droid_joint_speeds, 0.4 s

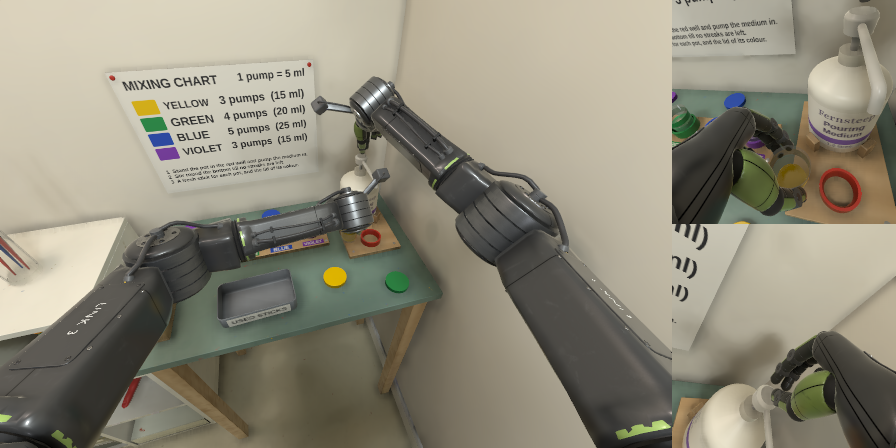R joints 85 2 -61 42 28 -67 47, 757 -68 242, 25 -2 -97, 96 -15 25, 3, tips 15 38 124, 23 56 126, 6 55 125, -10 41 66, -22 39 60. L joints 74 6 -85 75 29 -83 125, 624 -29 93, 32 -33 -89, -71 -70 0, 43, tips 15 -11 124, 23 -70 126, 6 -69 126, -10 -43 56, -22 -42 51. Torso joints 453. Base. Head 0 43. Camera 109 0 577, 73 0 -68, 0 -100 0

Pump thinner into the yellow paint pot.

[0.00, 0.00, 0.00, 0.00, 0.00, 0.00, 0.00, 0.97, 0.000, 0.000, 0.000, 0.000, 0.000, 0.000, 0.000, 0.000, 0.000, 0.000, 0.000, 0.000, 0.000, 0.000, 0.000, 0.00, -0.32, 0.02, -0.45, -0.02, 0.11, -0.07, 0.70, 0.000, 0.000, 0.000, 0.000, 0.000, 0.000, 0.000, 0.000, 0.000, 0.000, 0.000, 0.000, 0.000, 0.000, 0.000, 0.000, 0.000, 0.000, 0.000, 0.00, 0.00]
